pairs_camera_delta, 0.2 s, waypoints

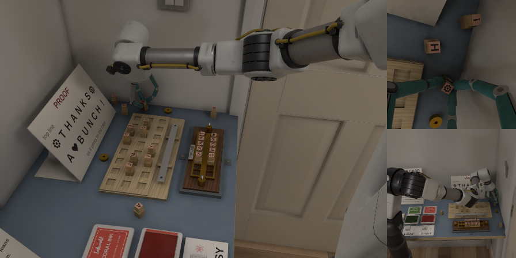R -172 -99 1128, -3 49 87, 42 -79 46, 13, tips 0 -21 200, 8 5 200, -7 5 200. Base. Camera 691, 5 -77 -64

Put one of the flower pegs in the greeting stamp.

grip=-13 thumb thumb_x=+0 thumb_y=+6 thumb_z=-1 index index_x=-4 index_y=-3 index_z=-1 middle middle_x=+2 middle_y=-1 middle_z=+0 | base forward=+0 left=+0 turn_left=+0.0
